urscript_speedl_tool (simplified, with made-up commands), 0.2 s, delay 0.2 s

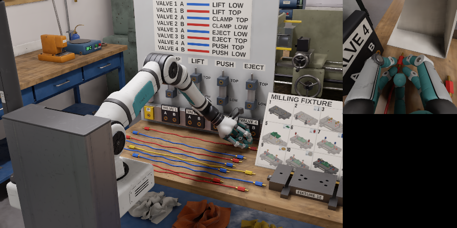R 299 768 1531, 75 64 -17, -63 62 -47, 24, tips 0 -25 147, 23 -7 147, 8 12 147, 12 -17 93, -14 -4 147. Base. Camera 799, -1 38 93, 100 3 0

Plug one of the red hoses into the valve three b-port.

speedl(in_tool([-0.011, 0.015, 0.018, 0.00, 0.00, 0.00]), a=5)
rq_move(216)
set_thumb([0.000, 0.000, 0.000])
set_index([0.000, 0.000, 0.000])
set_middle([0.000, 0.000, 0.000])
set_ring([0.000, 0.000, 0.000])
set_little([0.000, 0.000, 0.000])
set_base([0.000, 0.000, 0.00])
